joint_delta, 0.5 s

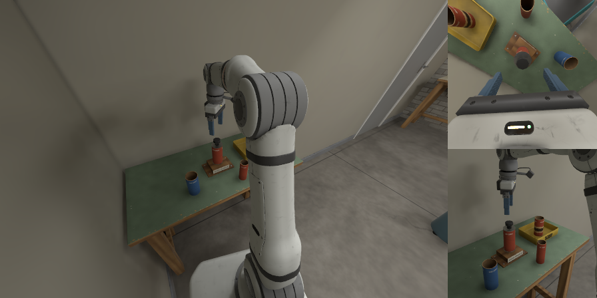R joints -4 18 83 0 78 127, 592 33 263, 1 0 -100, -84 55 -1, 90. Torso joints 432. Base. Camera 7 131 624, 75 -17 -64, -22 -98 0

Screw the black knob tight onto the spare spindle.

R500499484500517500500 B500500500
